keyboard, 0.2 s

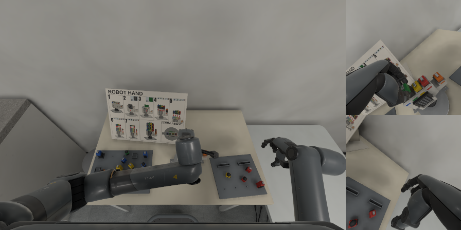R 420 628 265, -1 100 -1, 1 1 100, 46, tips 17 4 124, 27 89 125, 6 44 74, -13 40 66. L 63 616 298, -2 100 0, -4 0 -100, 17, tips 17 -30 123, 25 -64 125, 6 -64 124, -14 -43 56. Base. Head 0 53. Camera 801, 0 79 61, 100 0 0

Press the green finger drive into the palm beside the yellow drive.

L> a1 f8 x16 thumb 1 -11 -5 index -1 5 -2 middle 0 6 -3
